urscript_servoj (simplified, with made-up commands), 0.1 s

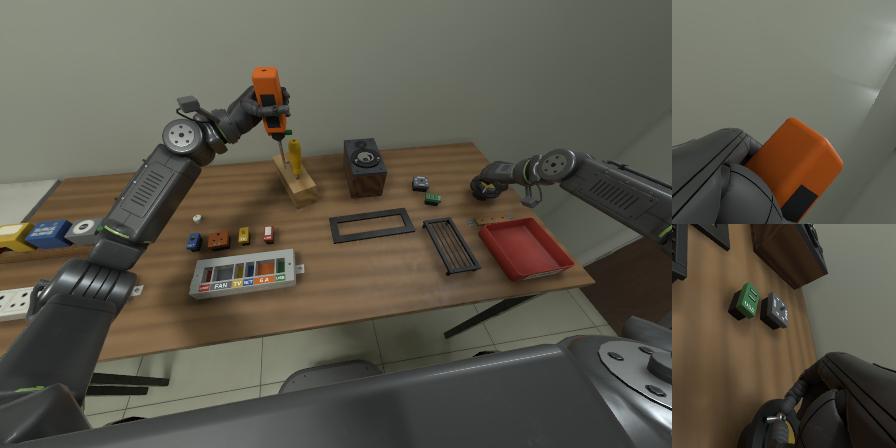R joints 52 81 -64 82 100 -37 -54, 535 -518 56, 24 -28 -93, 78 62 2, 1, tips 14 28 90, 15 47 92, 5 37 60, -8 34 54, -18 33 49. L joints 54 31 -42 89 125 -28 22, 594 12 318, -20 -98 6, -96 18 -21, 26, tips 20 -3 104, 17 -44 99, 4 -38 92, -9 -37 91, -24 -43 90. Torso joints 661. Base. Camera 128 -13 522, 59 -9 -80, -15 -99 0
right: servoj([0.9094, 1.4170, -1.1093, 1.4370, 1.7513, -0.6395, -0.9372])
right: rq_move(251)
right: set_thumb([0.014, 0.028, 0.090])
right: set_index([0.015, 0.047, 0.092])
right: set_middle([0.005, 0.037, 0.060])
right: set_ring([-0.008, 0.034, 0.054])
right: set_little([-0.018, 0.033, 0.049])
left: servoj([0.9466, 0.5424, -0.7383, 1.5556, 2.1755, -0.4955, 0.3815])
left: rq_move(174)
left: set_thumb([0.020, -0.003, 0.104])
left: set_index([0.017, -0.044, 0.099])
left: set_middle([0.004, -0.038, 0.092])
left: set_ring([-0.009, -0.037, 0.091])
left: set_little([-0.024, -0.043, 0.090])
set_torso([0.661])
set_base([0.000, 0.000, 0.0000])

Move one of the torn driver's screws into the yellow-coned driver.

right: servoj([0.8847, 1.4187, -1.1084, 1.4299, 1.7969, -0.5953, -0.9791])
right: rq_move(254)
right: set_thumb([0.014, 0.029, 0.091])
right: set_index([0.015, 0.046, 0.092])
right: set_middle([0.005, 0.037, 0.061])
left: servoj([0.9500, 0.5447, -0.7415, 1.5566, 2.1735, -0.4951, 0.3855])
left: rq_move(222)
left: set_thumb([0.013, -0.010, 0.105])
left: set_index([0.017, -0.029, 0.091])
left: set_middle([0.006, -0.029, 0.082])
left: set_ring([-0.008, -0.026, 0.081])
left: set_little([-0.017, -0.034, 0.085])
